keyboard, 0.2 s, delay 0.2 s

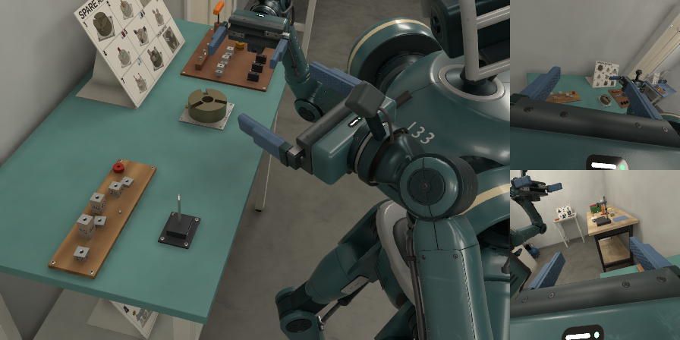R 17 462 816, -30 7 -95, -95 2 30, 110. L 64 330 489, -67 7 74, 71 -23 67, 110. Base. Camera 852, 6 68 73, 100 -9 0

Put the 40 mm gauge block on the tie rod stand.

B 20 -5 3.3
